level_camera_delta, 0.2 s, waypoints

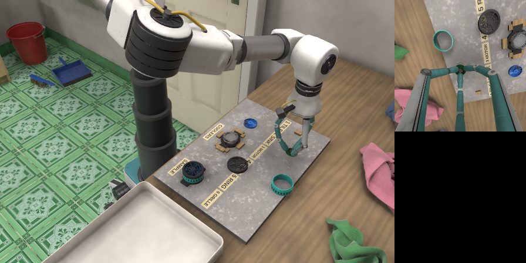R 260 704 669, 1 100 -1, -8 1 100, 13, tips 0 -12 200, 14 9 201, -9 5 200. Base. Camera 782, 0 69 73, 100 1 0

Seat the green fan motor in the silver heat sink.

R438494536500500501487t500505499i492495497m504498498 B500500500
